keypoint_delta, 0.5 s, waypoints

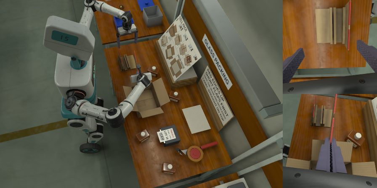R 43 1351 894, -10 71 70, 98 -4 18, 2. L -44 1423 1212, 1 100 -8, -92 -2 -39, 128. Base. Camera 2454, 4 88 47, 100 -5 0

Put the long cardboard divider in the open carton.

R560545347515526470506528465 L500500500500501500500501500 B500500500
